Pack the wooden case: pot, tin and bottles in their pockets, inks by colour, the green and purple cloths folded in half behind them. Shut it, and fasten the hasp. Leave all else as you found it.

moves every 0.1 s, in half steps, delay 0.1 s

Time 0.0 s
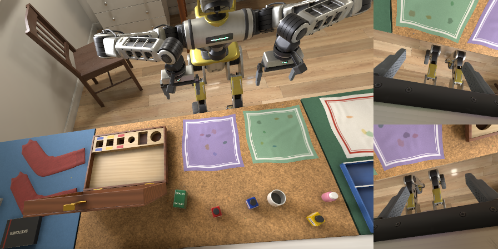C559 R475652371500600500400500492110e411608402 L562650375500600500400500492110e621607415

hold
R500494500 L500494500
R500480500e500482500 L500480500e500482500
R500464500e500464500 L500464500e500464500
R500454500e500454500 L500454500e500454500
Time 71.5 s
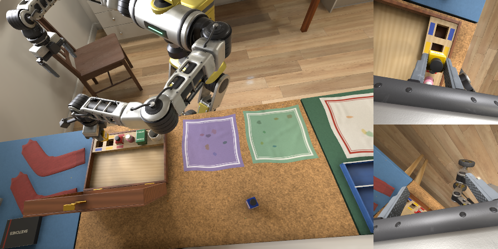C559 R347633410500600500540500592110e359584481 L384669340474597498490499599031e467607322

L496546501
L501524499
hold
L500500500
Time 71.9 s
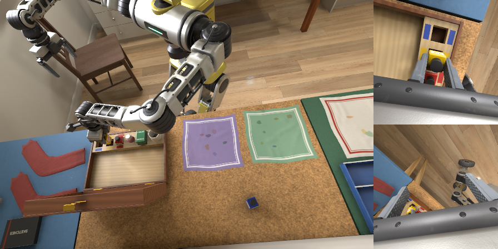C559 R347633410500600500540500592110e359584481 L381679341474597498492500600031e464612324

L500500500
hold
L500504500
L500508500500498500500
L500512500
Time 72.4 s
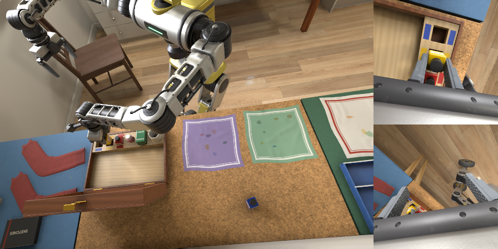C559 R347633410500600500540500592110e359584481 L381679341474597498492500600031e464612324

L500514500
L501514501
L501514501
L500518500
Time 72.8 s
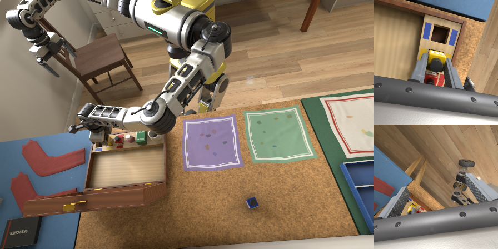C559 R347633410500600500540500592110e359584481 L382682341474597498491500600031e464614324

L500520500
L500522500
L500520500
L500512500
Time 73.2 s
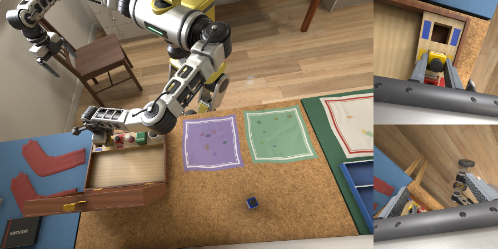C559 R347633410500600500540500592110e359584481 L382687341474597498492500600031e464616325

L500504500
hold
hold
L500502500500500500510
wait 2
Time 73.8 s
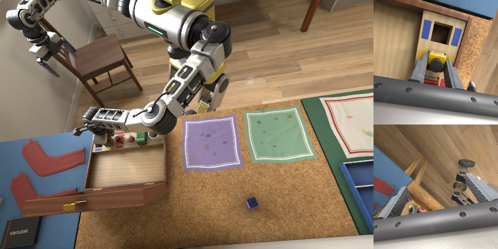C559 R347633410500600500540500592110e359584481 L382688341474597498492500600039e464617325

hold
L500486500
L500466500
L501444499
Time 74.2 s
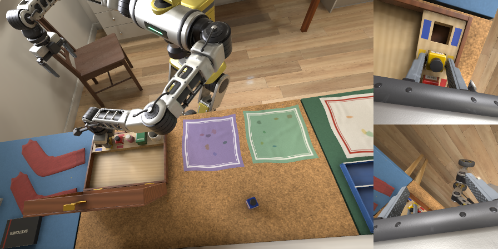C559 R347633410500600500540500592110e359584481 L382687341474597498492500600041e464617325

L506430497
L526434489500498500500e526458475
L556456475e554466461
L580480463500496500503e576482453
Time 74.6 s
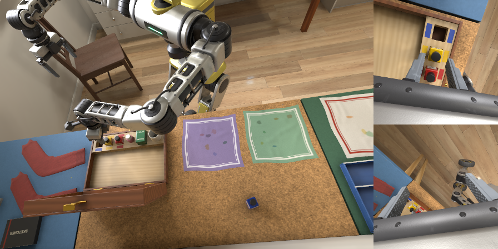C559 R347633410500600500540500592110e359584481 L384674340474596498491500600041e467610322

L593496459501496499500e586492455
L598504458501496499500e596496459
L599506459500496500500e597494466
L599506459500494500500
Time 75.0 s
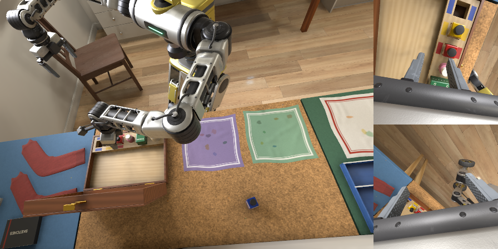C559 R347633410500600500540500592110e359584481 L403671331474596497488500599044e486607312

L598506458
L599504456501496499500
L599506456501496499500
L598506458500496497503
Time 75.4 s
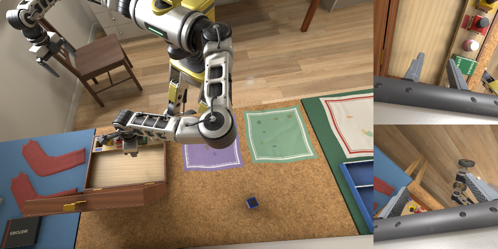C559 R347633410500600500540500592110e359585481 L425672322473596496485500599044e509606308

L598506458499496499500e601494515
L599504459500494500500e600488522
L599504459
L598506458501496499500
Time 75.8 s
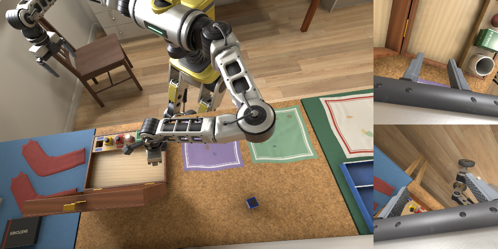C559 R347633410500600500540500592110e359584481 L446673313474596495481500598047e531605311

L596504456500494500500
L598506458499494499503
L600506458500496497500
L599504456501496499500
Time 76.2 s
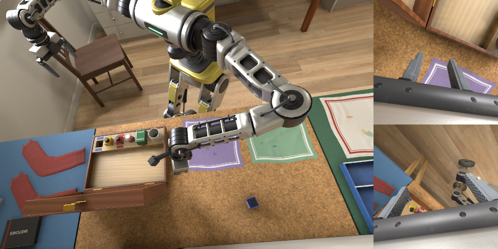C559 R347633410500600500540500592110e359585481 L468674304474596494477500597050e551605320

L598504458500496500500
L598504458500496500500
L598504458500494500500
L598506458499494499503
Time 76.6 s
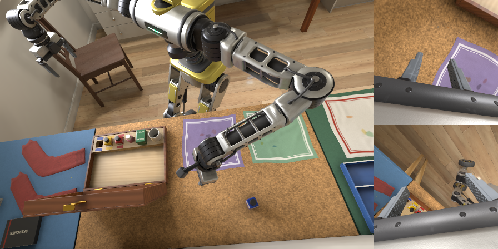C559 R347633410500600500540500592110e359585481 L489675295474596494475499597050e565605332

L598506458499496499500
L598504458500496500500
L599504456500496500500
Re499500499 L598504458500496500500e515504522
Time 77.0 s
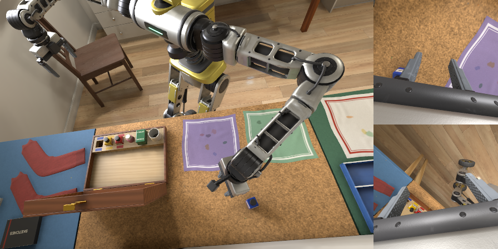C559 R347633410500600500540500592110e359585481 L511676286474596493471499596053e572604341

L593504459499496499500e509506516
L577504466499496499500e504504507
L557504476501496499500
L536502486
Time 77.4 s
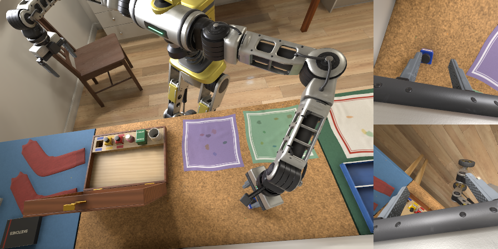C559 R347633410500600500540500592110e359585481 L531677277475596492468500595053e574604344

hold
hold
hold
hold
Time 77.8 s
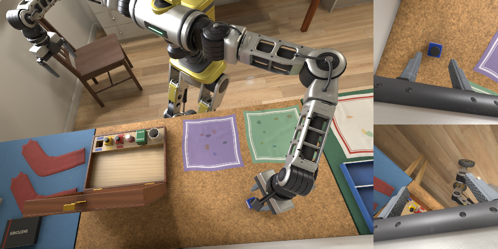C559 R347633410500600500540500592110e359585481 L535677275475596492467499595053e574604344

L494516497
L490534495
L489544494
L489546494
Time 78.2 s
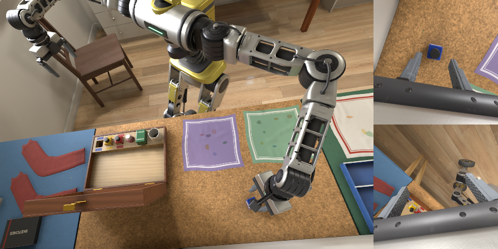C559 R347633410500600500540500592110e359585481 L534681275475597492467499595053e573604342

L487542495
L490534495499498499500
L494518497
hold
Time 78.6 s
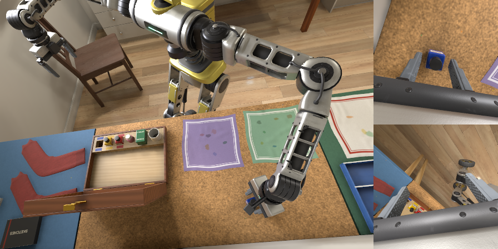C559 R347633410500600500540500592110e359585481 L532690274475597492467499594053e570605338

hold
L500500500500500500469
hold
hold
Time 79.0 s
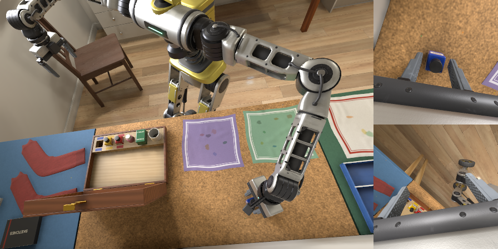C559 R347633410500600500540500592110e359585481 L531690274476597492467500594035e570605338

hold
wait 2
L506478503
L511452506
L514426509
